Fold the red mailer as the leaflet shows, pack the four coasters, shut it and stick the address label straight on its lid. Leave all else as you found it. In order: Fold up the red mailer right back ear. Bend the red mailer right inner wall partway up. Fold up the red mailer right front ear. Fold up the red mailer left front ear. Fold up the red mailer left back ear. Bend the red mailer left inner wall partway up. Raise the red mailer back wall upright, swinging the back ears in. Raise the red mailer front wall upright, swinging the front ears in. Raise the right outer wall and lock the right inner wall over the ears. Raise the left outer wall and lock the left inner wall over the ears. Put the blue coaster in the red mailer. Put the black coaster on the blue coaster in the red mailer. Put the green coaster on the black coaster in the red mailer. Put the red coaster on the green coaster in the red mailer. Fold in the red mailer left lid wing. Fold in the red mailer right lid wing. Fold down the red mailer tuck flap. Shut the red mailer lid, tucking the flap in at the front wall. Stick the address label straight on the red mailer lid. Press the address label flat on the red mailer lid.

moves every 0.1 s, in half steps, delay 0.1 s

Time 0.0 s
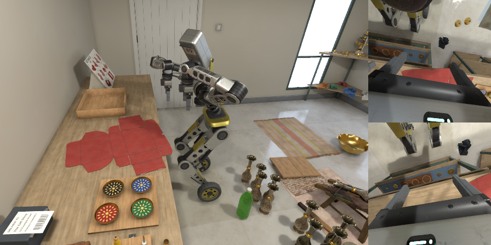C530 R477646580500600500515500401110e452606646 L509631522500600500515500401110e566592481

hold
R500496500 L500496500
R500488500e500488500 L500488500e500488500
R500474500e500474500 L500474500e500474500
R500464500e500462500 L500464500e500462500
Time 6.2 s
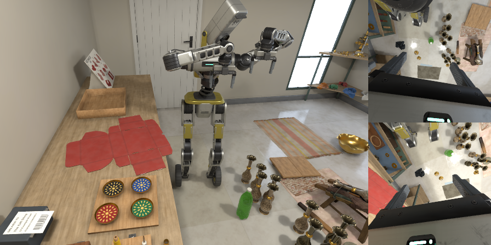C530 R557606531500600500600500505110e489566512 L618592556500600500600500505110e665552609

B509500500
R499500498 L500500497 B521500499
B534500500
B546500500
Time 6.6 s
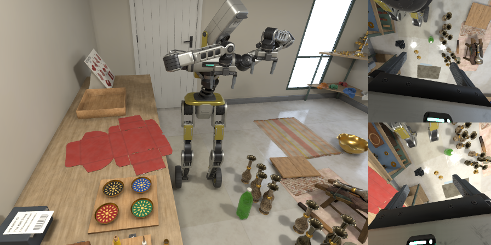C530 R557606525500600500600500505110e490566508 L618591551500600500600500506110e665552605

B555500500
B560500500
B562500500
B562500500
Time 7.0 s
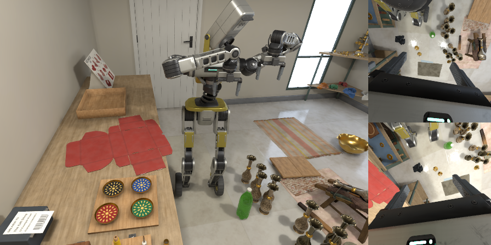C530 R559606500500600500600500505110e491566485 L620591526500600500600500506110e666552583

B558500500
B551500500
B541500500
B530500500
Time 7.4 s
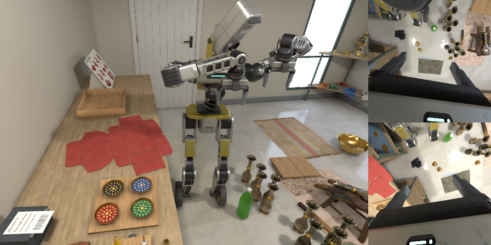C530 R560606476500600500600500505110e492566459 L621592501500600500600500506110e667552557

B517500500
B505500499
B499500492
B499500482
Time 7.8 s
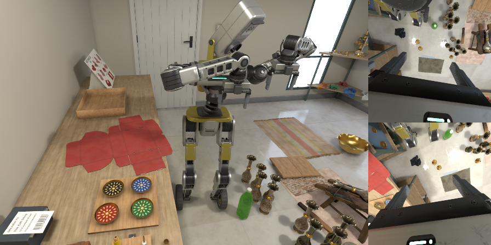C530 R560606470500600500600500505110e493566451 L621592495500600500600500505110e668552548

B500500472
B501500462
B501500453
B500500445
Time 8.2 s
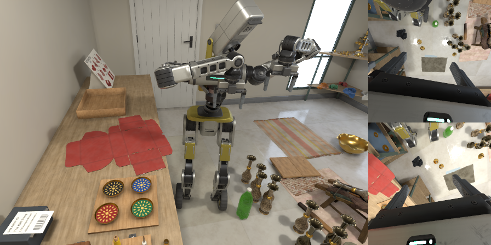C530 R554606469500600500600500495110e486566456 L617592488500600500600500496110e668552539

L499500498 B500500438
R498500501 B500500431
B500500426
B500500423
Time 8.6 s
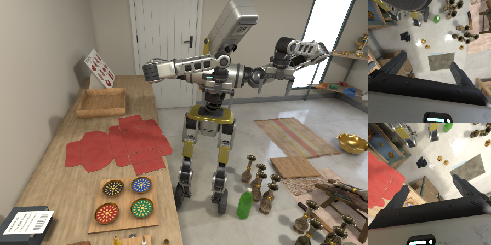C530 R540606469500600500597500476110e471566469 L605592476500600500597500476110e666552516

B500500422
B500500422
B500500422
L498500501 B500500424
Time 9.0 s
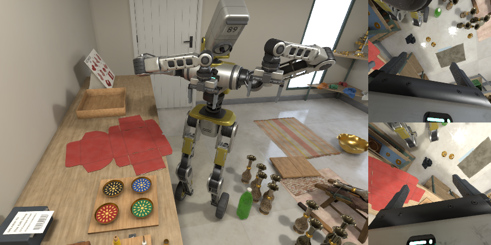C530 R524606473500600500589500454110e457566489 L589592464500600500589500454110e657552489

B500500428
L500500500 B500500433
B500500439
B500500447
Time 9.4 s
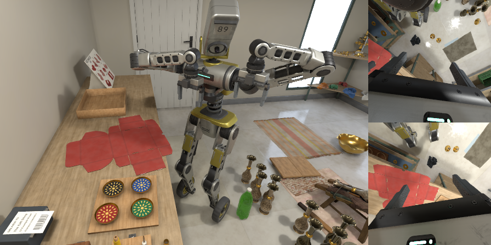C530 R510606480500600500577500436110e448566510 L572591457500600500577500436110e644551466

B500500455
B500500464
B500500474
L503500500 B500500484
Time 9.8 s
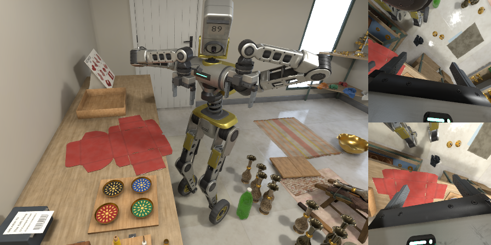C530 R503606485500600500568500426110e445566524 L561591454500600500568500427110e632551453

R502500499
B500500499
B500500498
B500500496
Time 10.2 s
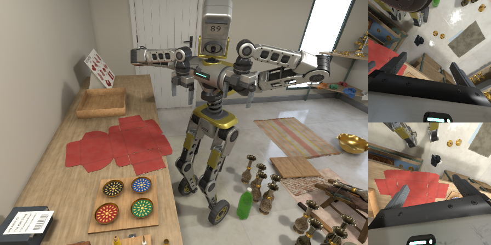C530 R502606486500600500566500425110e445566527 L560592454500600500566500425110e630552451

B500500494
B500500492
B500500491
B500500490
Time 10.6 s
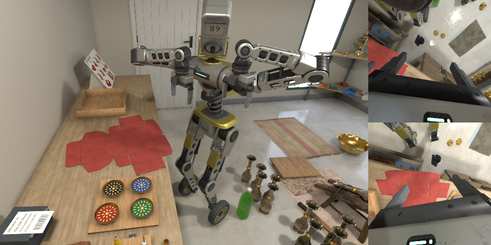C530 R501606487500600500565500424110e445566529 L558592454500600500565500424110e628552449

B500500488
B500500487
B500500486
B500500485
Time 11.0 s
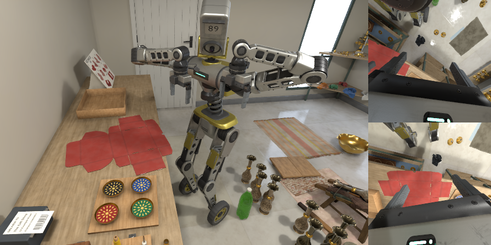C530 R499606489500600500562500421110e444566533 L555591454500600500562500422110e625552446

B500500484
B500500483
B500500483
B500500483
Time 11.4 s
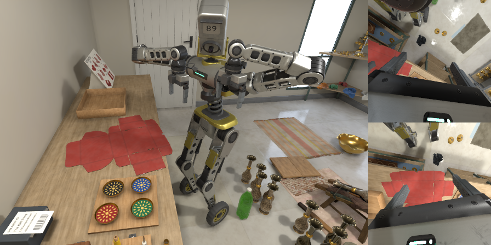C530 R497606491500600500558500418110e444566538 L550591453500600500558500419110e621552443

B500500483
B500500482
B500500483
B500500483
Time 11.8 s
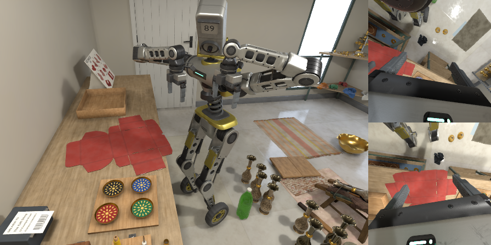C530 R494606494500600500553500415110e444566543 L546591453500600500554500416110e616552439

B500500484
B500500484
B500500485
B500500486
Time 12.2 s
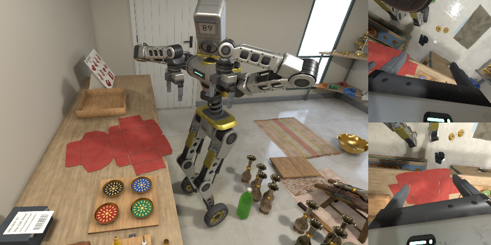C530 R492606497500600500549500413110e444566548 L542591453500600500549500413110e610552436

B500500488
B500500489
B500500490
B500500491
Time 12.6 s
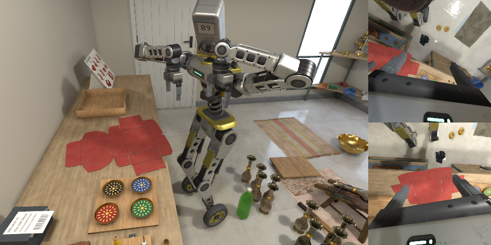C530 R490606499500600500546500411110e445566552 L539591454500600500546500411110e606552433

B500500493
B500500494
B500500496
hold
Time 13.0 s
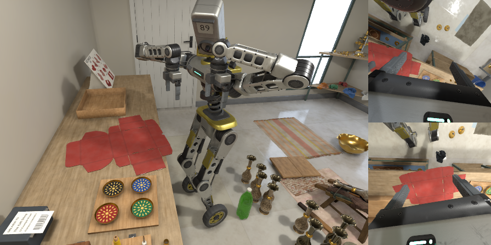C530 R490606500500600500544500410110e445566555 L537591454500600500544500410110e604552432

B500500499
hold
B500500498
B500500497
B500500496
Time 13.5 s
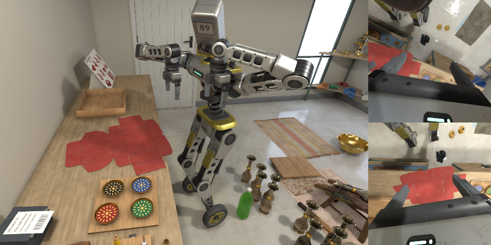C530 R489606500500600500544500410110e445566555 L536591454500600500544500410110e603552432

B500500496
B500500495
B500500494
B500500493
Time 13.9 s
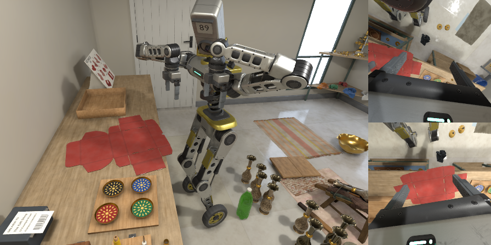C530 R489606501500600500542500409110e446566557 L535591454500600500542500409110e602552431

B500500492
B500500492
B500500492
B500500492
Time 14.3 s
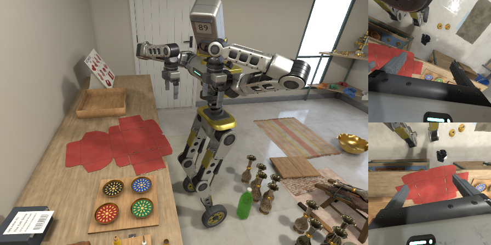C530 R488606502500600500540500408110e446566559 L533591455500600500540500408110e599552430

B500500491
B500500491
B500500492
B500500492
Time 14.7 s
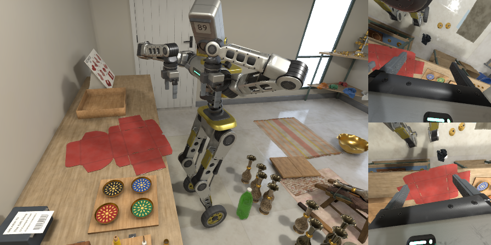C530 R487606504500600500538500407110e447566562 L531591455500600500538500407110e596552428

B500500492
B500500492
B500500493
B500500494
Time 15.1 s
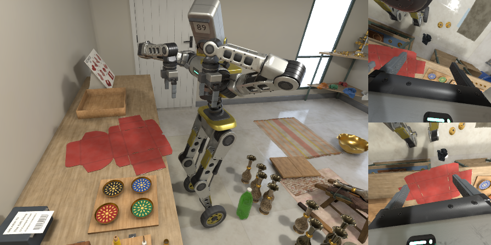C530 R486606506500600500535500406110e447566564 L529591455500600500536500407110e594552427

B500500495
B500500495
B500500496
B500500497
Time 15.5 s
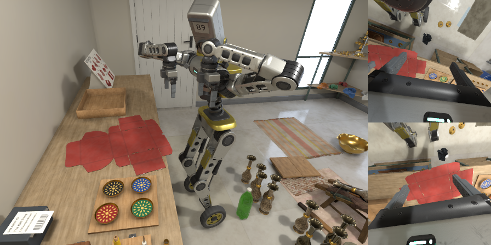C530 R486606507500600500534500406110e448566566 L528591456500600500534500406110e592552427

hold
hold
hold
R456526509500498500483e490498539 L484542474500500500471
R411552520500498500466e481516563 L470582450500500500460
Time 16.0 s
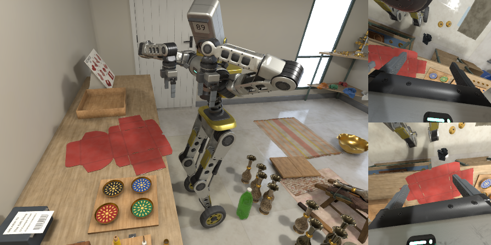C530 R486606507500600500534500406110e448566566 L527591456500600500534500406110e591552426

R391562523500498500500e478538569 L463598440500500500460e479564461
R393564523500498500460e483546559 L463598440500500500460e484546474
R396562524500498500460e488542553 L465600443498500501460e486530483
R396562524500498500468 L467602445498500501469e483522485
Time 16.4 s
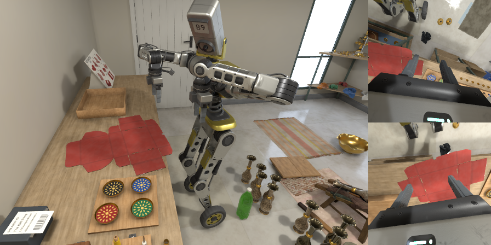C530 R465618511500600500535500406074e444573580 L520611444501600501534501406039e587564419

R395562522500498500500 L470604450
R395562525501496502484 L475608459498500501494
R396560524 L482614471
R396560524498498501484 L486616486
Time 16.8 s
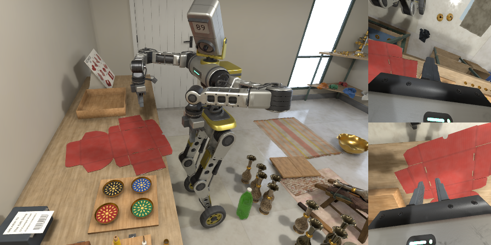C530 R442632517501600500537500407026e443581589 L514634433500600501534500406000e583569415

R395562522498498501500 L475608510504500502500
R395564522500498503490 L456594535508498504500
R401568520501496502500 L434564558512498506500
R407574521 L418534573516498508500
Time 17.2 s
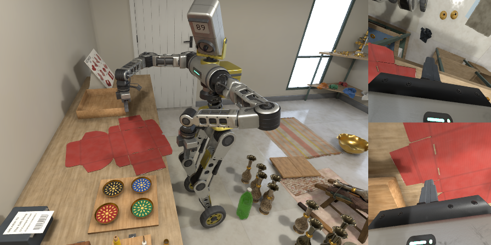C530 R419646522500600500539500408000e443588590 L508657435499600504534504406000e575587410

R410582518498498501500 L408510580517498509500
R420582515498498501500 L408500583517496509500
R455552508 L408496583518496506500
R487516500 L407494582519498508500
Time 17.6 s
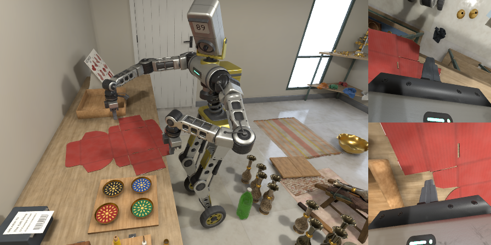C530 R399663527501600500540500409000e444596582 L489661452493598516536518408000e558614414

L407494582517498509500
R500498497 L407496582519498508500
L404498579519496508500
L403502574519496508500
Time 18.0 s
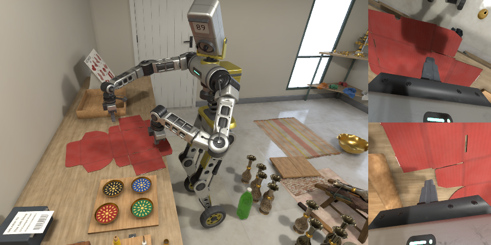C530 R397665527500600500541500409000e444598581 L468660470488595529536532412000e537626423

L400514564517498509500
L403524549517498509500
L439520526
L479508506
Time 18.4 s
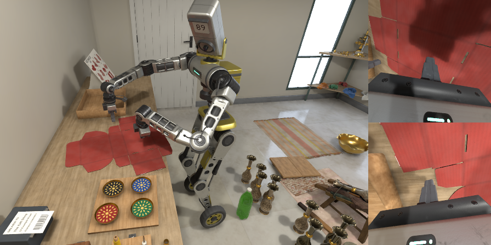C530 R397665527500600500541500409000e444598581 L447663484483589542536545418000e521631434

hold
hold
hold
L500500500
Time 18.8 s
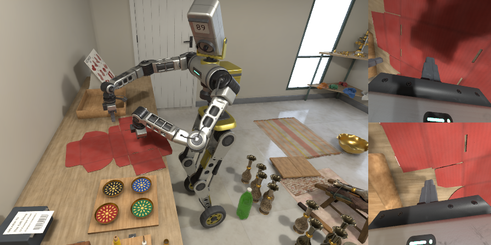C530 R397665527500600500541500409000e444598581 L444664485481589543536546419000e520631435

L500500500501500502500e501492492
Le499472476
Le494454467
Le491448466
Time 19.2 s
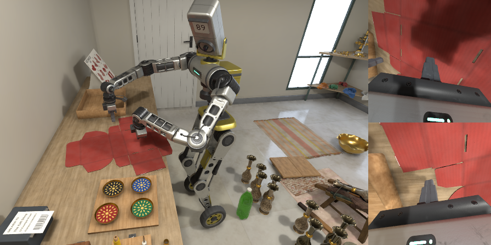C530 R397665527500600500541500409000e444597581 L444664485481588543535547419000e520629433

Le491448469
Le489446473
R500500500 Le487446477
Le489448480
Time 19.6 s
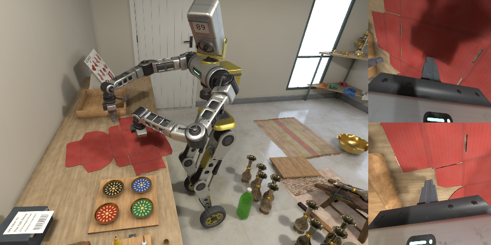C530 R397665527500600500541500409000e444597580 L444664485481588543536547419000e518617426

Le486446486
Le486446488
Le484448492
Le483448495
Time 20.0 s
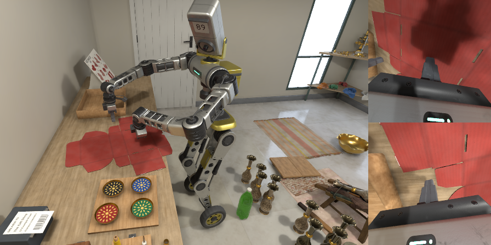C530 R397665527500600500541500409000e444597580 L444664485481588543536547419000e515605423

Le482444499
Le486450501
Le485454504
hold
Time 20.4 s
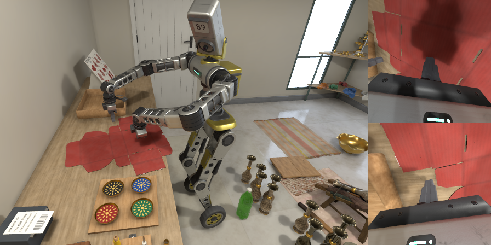C530 R397665527500600500541500409000e444597580 L444664485481588543536547419000e512594422

hold
hold
R502510499 L501518502
R502522499 L501536502
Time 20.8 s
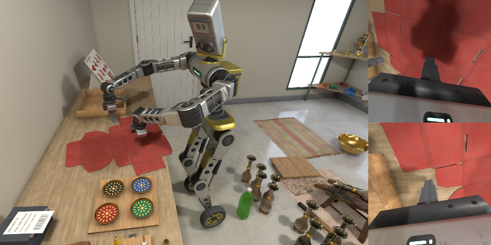C530 R397665527500600500541500409000e444597580 L444664485481588543535547419000e510591422

R500528497 L501534502
R500524497 L500522500
R502512499 L500518500
L500518500
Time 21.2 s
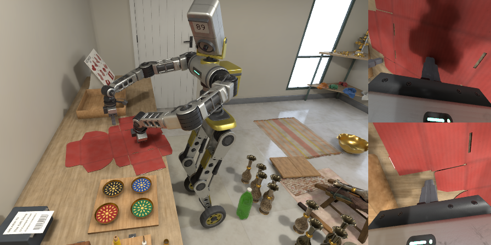C530 R398671526500600500541500409000e445600579 L444670485481588543536547419000e510594423

R500502500 L500518500
hold
hold
hold
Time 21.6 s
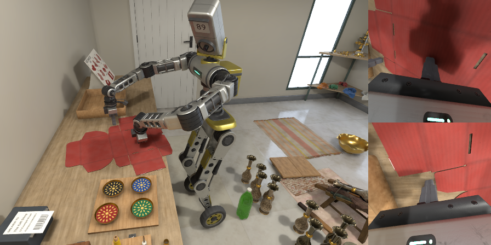C530 R398671526500600500541500409000e445600579 L444671485480588543535548419000e510595423

hold
hold
R497502500
R494502499
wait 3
R500508497
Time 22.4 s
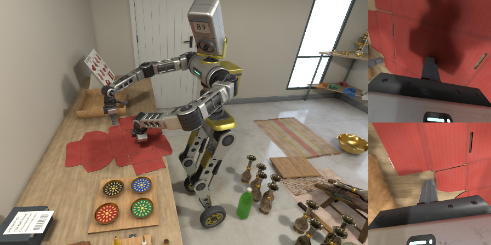C530 R398671526500600500541500409000e445600578 L444671485480588543535548419000e510595423

R501514494
R504512489
R505506483
R506498482 L500516500
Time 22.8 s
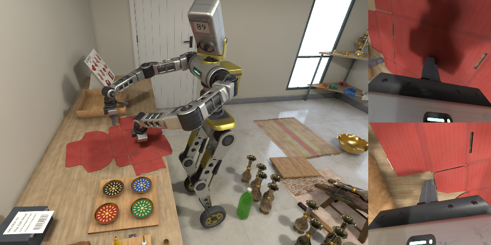C530 R398672526500600501540501408000e445601578 L444671485480588543535548419000e510595423

R506486485
R506470485497500500500
R508458478497500502500
R515450465497498502500
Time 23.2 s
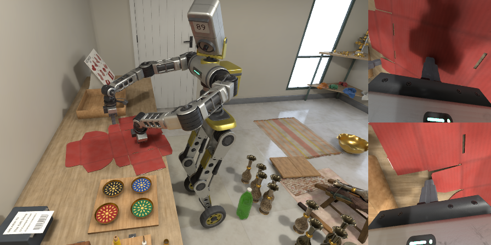C530 R399667524499600501540501408000e445599577 L444671485480588543535547419000e510595423

R523450451496498501500
R532458428496498501500
R540476412496498501500
R542506405497498502500
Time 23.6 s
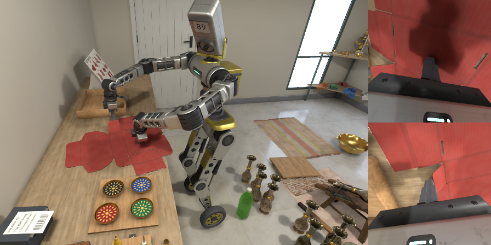C530 R404657513496600499541501409000e444593575 L444670485480588543535547419000e510595423

R534524417497500502500
R527548438497500502500 L500516500499500498500
R517562461497500502500
R508556481
